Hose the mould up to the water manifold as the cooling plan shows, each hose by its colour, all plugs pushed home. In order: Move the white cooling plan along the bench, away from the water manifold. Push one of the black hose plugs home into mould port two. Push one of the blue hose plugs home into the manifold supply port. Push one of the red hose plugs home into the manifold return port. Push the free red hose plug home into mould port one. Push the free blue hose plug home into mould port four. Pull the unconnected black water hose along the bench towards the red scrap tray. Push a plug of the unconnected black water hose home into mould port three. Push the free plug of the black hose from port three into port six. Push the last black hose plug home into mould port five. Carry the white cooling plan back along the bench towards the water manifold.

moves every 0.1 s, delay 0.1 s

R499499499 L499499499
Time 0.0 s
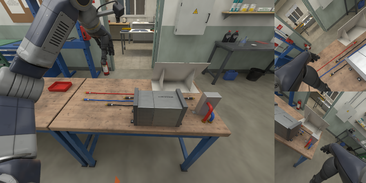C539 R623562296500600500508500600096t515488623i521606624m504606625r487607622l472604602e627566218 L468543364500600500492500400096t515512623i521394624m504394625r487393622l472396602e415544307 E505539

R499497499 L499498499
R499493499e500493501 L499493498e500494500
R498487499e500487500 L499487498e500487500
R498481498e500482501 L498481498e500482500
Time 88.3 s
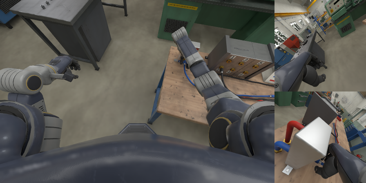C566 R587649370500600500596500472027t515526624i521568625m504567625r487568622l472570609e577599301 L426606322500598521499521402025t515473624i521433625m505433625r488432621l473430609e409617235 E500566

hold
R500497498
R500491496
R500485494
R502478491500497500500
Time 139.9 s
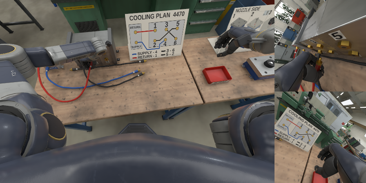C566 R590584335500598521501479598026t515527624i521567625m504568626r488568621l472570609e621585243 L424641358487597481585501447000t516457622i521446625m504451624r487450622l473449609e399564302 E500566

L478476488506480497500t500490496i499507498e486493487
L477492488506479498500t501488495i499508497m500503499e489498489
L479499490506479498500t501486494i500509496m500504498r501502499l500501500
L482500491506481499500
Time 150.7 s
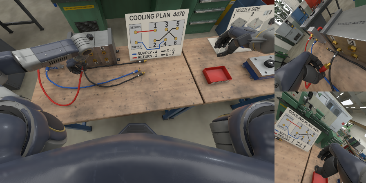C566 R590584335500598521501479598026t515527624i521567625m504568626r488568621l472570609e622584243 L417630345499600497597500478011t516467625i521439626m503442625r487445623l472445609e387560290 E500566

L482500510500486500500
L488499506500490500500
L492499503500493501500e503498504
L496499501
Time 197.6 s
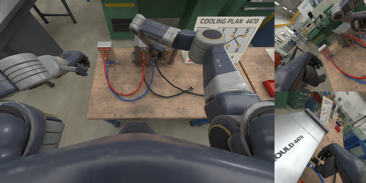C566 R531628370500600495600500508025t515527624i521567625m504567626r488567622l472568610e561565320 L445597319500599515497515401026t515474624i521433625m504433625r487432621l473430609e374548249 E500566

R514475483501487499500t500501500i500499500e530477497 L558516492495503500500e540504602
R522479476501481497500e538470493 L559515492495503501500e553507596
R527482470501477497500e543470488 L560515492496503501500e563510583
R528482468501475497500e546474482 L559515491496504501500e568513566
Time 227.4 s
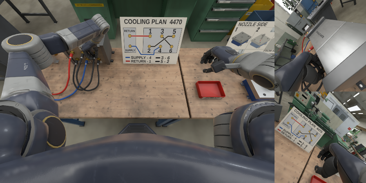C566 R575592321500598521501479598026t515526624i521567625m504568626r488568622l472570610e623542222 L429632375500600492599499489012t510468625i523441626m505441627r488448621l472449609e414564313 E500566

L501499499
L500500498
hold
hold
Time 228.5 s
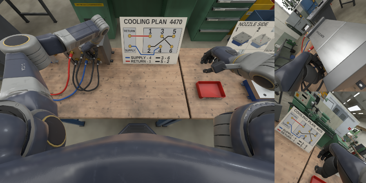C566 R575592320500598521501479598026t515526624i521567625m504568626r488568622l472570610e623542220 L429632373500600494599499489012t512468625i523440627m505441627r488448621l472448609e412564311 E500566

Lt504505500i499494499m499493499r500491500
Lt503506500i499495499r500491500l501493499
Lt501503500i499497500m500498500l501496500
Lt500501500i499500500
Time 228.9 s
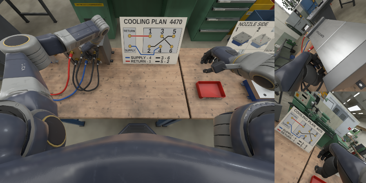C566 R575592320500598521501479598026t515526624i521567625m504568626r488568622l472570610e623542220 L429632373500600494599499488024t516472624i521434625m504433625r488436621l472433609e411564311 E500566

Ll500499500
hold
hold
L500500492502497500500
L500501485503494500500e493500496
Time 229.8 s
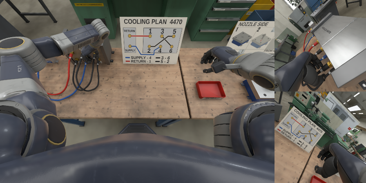C566 R575592320500598521501479598026t515526624i521567625m504568626r488568622l472570610e623542220 L429633367500600499600500498025t516473624i520434625m504433625r488433621l473431609e408564308 E500566

L500500499500500500500
hold
Lt499496500i501503500m500504500r500503500l500503500
L500499498t500496499i500501500m500501500r500504500
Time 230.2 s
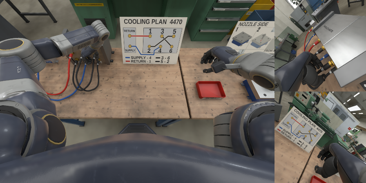C566 R575592320500598521501479598026t515526624i521567625m504568626r488568622l472570610e623542220 L429633366500600500600500499025t516473624i520434625m504433625r488433621l473431609e407565308 E500566

L501499498t500490497i500504499m500502499l500503500
Lt500498500i500501500m500501500
Lt500493498i500504499m500502499
Lt501488496i500507498m500504499
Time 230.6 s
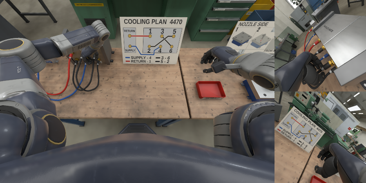C566 R575592320500598521501479598026t515526624i521567625m504568626r488568622l472570610e623542220 L430633366500600500600500499015t515466623i521437625m504436624r488437621l473434609e407565308 E500566

Lt500502501i500499501m500499501
Lt501497500i500502500m500500501r500504500l500504500
Lt501489497i500507498m500503499
Lt500505501i500499500m500501500r500499500l500499500
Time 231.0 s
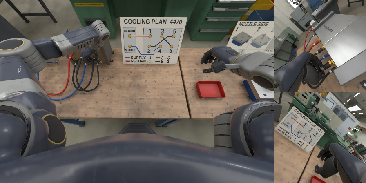C566 R575592320500598521501479598026t515526624i521567625m504568626r488568622l472570610e623542220 L430633366500600500600500499012t515464623i521438625m504437625r488438621l473436609e407565308 E500566

Lm500503501r500503500l500504500
Lt500506502m500503501r500504500l500505500
Lt500503501i500499500m500505500
Lm500505500r500505500l500506500
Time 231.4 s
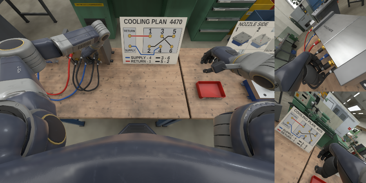C566 R575592320500598521501479598026t515526624i521567625m504568626r488568622l472570610e623542220 L430633366500600500600500499014t515468624i521437625m504440625r488441622l472441609e407565308 E500566

Lt500501500i500499500m500505500r500505500l500505500
Lm500506500r500505500l500506500
L500500499i500499500m500506499r500505500l500506500
Lm500507499r500506500
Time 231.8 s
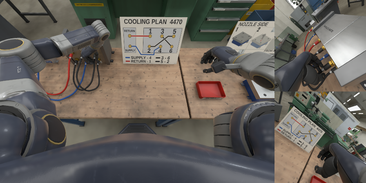C566 R575592320500598521501479598026t515526624i521567625m504568626r488568622l472570610e623542220 L430633366500600500600500499014t515469624i521436625m504445626r487447622l472447609e407565308 E500566

Lt500498500m500502499r500501500l500500499
Lt501490498i500504499m500503498r500497499l500494500
Lt501482495i500508498m501505497l500494500
Lt502478492i499510497m501508496r500499500l500497500
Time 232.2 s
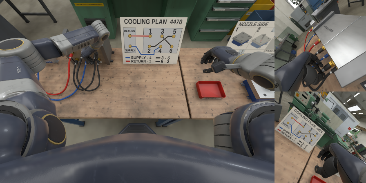C566 R575592320500598521501479598026t515526624i521567625m504568626r488568622l472570610e623542220 L429633366500600500600500499011t515468624i521437625m504446626r487449622l472449609e407565308 E500566

hold
Lm501510496
Li500505499
hold
Lt502480493r500501500l500501500
Li500506498m500511496
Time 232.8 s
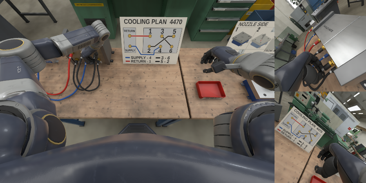C566 R575592320500598521501479598026t515526624i521567625m504568626r488568622l472570610e623542220 L430633366500600500600500499006t515465624i521442624m505445626r487448622l472446609e407565308 E500566

hold
Lt502479492r500501500l500501500
Lm500512496
L500500500
L500499501i500507498r500501500
L500497503l500501500
L500496506t503478492
L500496509m501512495r500501500
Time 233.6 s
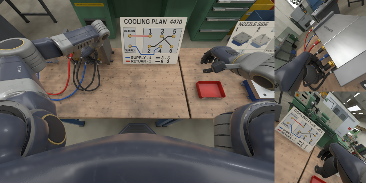C566 R575592320500598521501479598026t515526624i521567625m504568626r488568622l472570610e623542221 L430633366500600499600500499006t515466624i521443624m503446627r487450622l472448609e408565308 E500566

L500496512l500501500
L500497515t503477491i499507497
L500498516
L500498517r500501500
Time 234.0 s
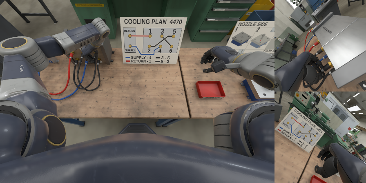C566 R575592321500598521501479598026t515526624i521567625m504568626r488568622l472570610e623542222 L430632369500600498600500499007t513466624i521443624m503446627r487450622l472449609e410565311 E500566

L501497516
L501497516503500500500
L501498516
L501499515
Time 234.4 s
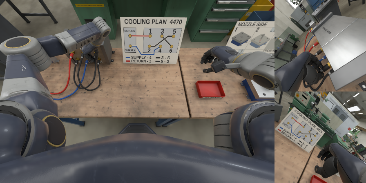C566 R576591321500598521501479598026t515526624i521567625m504568626r488568622l472570610e623542223 L430632371500600497600500499007t511466624i520442624m502445628r487450623l472449609e412565312 E500566

L501498510
L500498504e495495498
L500498499
L500498495
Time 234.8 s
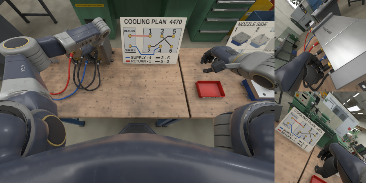C566 R575592321500598521501479598026t515526624i521567625m504568626r488568622l472570610e623542222 L430632370500600499600500499007t511465624i520442624m502445628r487450623l472449609e410565311 E500566

L500498496
Lt506477492
hold
L500498498
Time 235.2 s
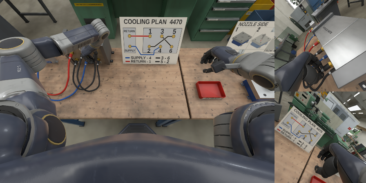C566 R575592320500598521501479598026t515526624i521567625m504568626r488568622l472570610e623542220 L429632367500600500600500499006t511465624i520443624m503446628r487450622l472449609e408564308 E500566

Rt500498500i500502500m500502500r500502500l500502500
Lt505485495i500503499m501506496r500496500l499495501
Rm500501500 L500499499t504499499i500495501m501494498r500489500l499489501
Lt503509500i501489501m501485499r500484500l500482500
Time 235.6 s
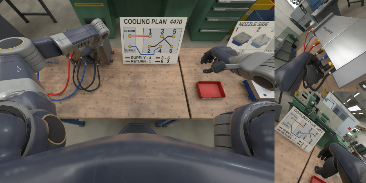C566 R575592320500598521501479598029t515525624i521568625m504569626r488569622l472571610e623542220 L429632367500600500600500499006t512465624i520442624m503445628r487449622l472448609e408564308 E500566

Lt503512500i500489501m501487498r501487499
Lt502511501r501489499l501491499
Lt501504500i500498500m500498499r500494500l501496500
Lr500497500
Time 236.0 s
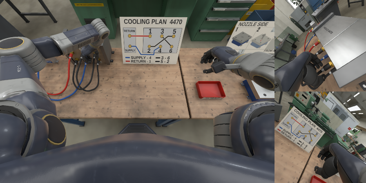C566 R575592320500598521501479598030t515525624i521569625m504569626r488570622l472571610e623542220 L429632367500600500600500499030t515475624i521431625m504431625r488433621l472430609e408564309 E500566

Ll500499500
Lt499500500
hold
L499499499
R500500500 L499497499
R501501506498501502500 L499492497
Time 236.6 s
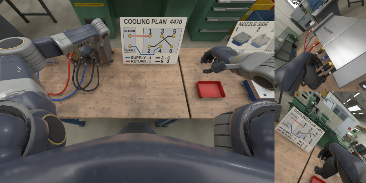C566 R575592320500598521501479598030t515525624i521569625m504569626r488570622l472571610e623542220 L429632367500600500600500499030t515476624i521431625m504430625r488430621l473428609e408564308 E500566

R503502513496502505500 L500485495
R505505521494502508500 L502476495501502499500
R507507529493503511500 L504471496503505498500e490484495
R509509538491504514500 L509472501506510495500e488483493
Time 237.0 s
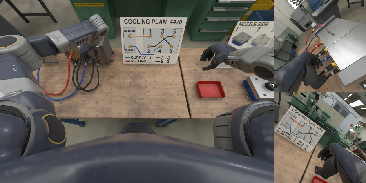C566 R576593324496598517503483599030t515525624i521569625m504569626r488570622l472571610e625542227 L430627366500600500600500499030t515476624i521431625m504430625r488430621l473428609e406562308 E500566

R511511545489505516500 L514476507508516493500
R512513551488506519500 L517478511510519491500
R513514554488506520500e500525553 L518479513511521490500
R514514555489507521500e495525553 L519481514511521489500
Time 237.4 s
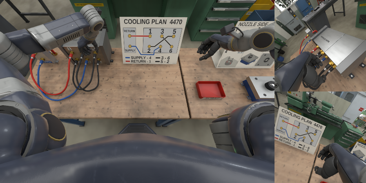C566 R580598345470595500513503599030t515525624i521569625m504569626r488570622l472571610e628548247 L436615369511599511597491476030t515476624i521431625m504431625r488430621l473428609e400556303 E500566

R514514555490507521500e489527554 L519484514510521488500
R514513550491506520500e485526550 L519487514509521487500
R512512544492506517500 L520490514508521486500
R510510536494505514500 L520492515506521485500
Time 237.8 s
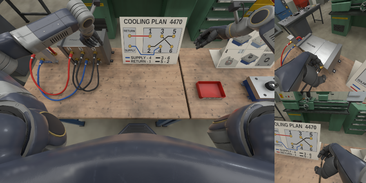C566 R585604368441580489516525595030t515525624i521569625m504569626r488570622l472571610e623559270 L445607376533593518582482445030t515476624i521431625m504431625r488430621l473428609e393557297 E500566

R508508529496504512500 L519492516505521485500e497514495
R506506520497504508500 L519495516504521485500
R503504512498503505500 L520499516503521485500
R502501505 L519503515502520486500
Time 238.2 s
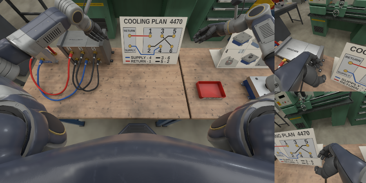C566 R588607381427567487516535592030t515525624i521569625m504569626r488570622l472571610e616565284 L455604383556582509555471421030t515476624i521431625m504431625r488430621l473428609e392563294 E500566

L516505514501517487500
R500499499500500500500 L514505511501514489500
L512504509501511491500
R499499498 L508502506500508494500
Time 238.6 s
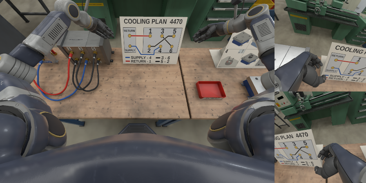C566 R589608383425565487516537592030t515525624i521569625m504569626r488570622l472571610e614566286 L464605389571570493526465410030t515476624i521431625m504431625r488430621l473428609e397572298 E500566

L505501503500505496500
hold
L500500499
hold
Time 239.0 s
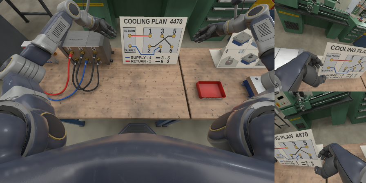C566 R589608383425565487516537592030t515525624i521569625m504569626r488570622l472571610e614566286 L466606390575565487516464408030t515476624i521431625m504431625r488430621l473428609e401575300 E500566

hold
R499498499
R499494499e498493503 L500494498e501491502
R499486499e498485503 L500486498e501483502
R500478498e498480502 L499478499e502479502
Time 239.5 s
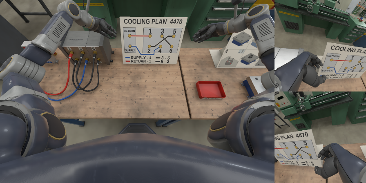C566 R588608383425565487516537592030t515525624i521569625m504569626r488570622l472571610e614566286 L467606390575565487516463408030t515476624i521431625m504431625r488430621l473428609e401575300 E500566

R500474498e499478502 L499475498e502478502
R499475498e498478503 L499475498e502478502
R499478499e498479503 L499478499e502479502
R499484499e498483503 L499485499e503482502
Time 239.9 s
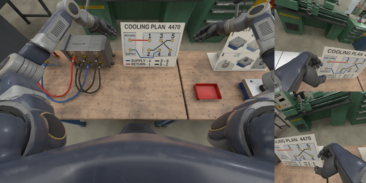C566 R589607383425565487517537592030t515525624i521569625m504569626r488570622l472571610e615565286 L466605391575565487516464408030t515476624i521431625m504431625r488430621l473428609e400574300 E500566

Re498491503 L500493499e503490501
hold
hold
R499498499
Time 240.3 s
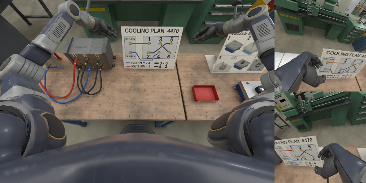C566 R589609383425565487516537592030t515525624i521569625m504569626r488570622l472571610e614566286 L466607391575565487516464408030t515476624i521431625m504431625r488430621l473428609e401575300 E500566

hold
hold
L499499498 B506501500
B517502499
